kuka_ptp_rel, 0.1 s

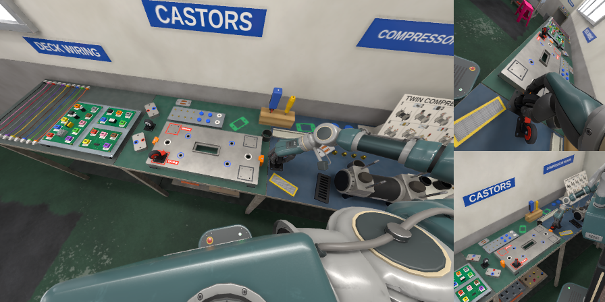R joints 55 86 -90 110 116 -37 -72, 380 -289 120, 0 0 -100, 32 95 0, 23, tips 14 27 124, 24 65 126, 6 65 125, -10 43 56, -22 42 51. Torso joints 796. Base. Head -10 60. Camera 137 -17 720, 48 -8 -87, -17 -98 0

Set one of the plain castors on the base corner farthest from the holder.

PTP_REL {A1 4.74, A2 -2.11, A3 -5.24, A4 2.45, A5 -6.64, A6 2.12, A7 8.43}
GRIP(8.6)
SET_torso({t1 -0.8})
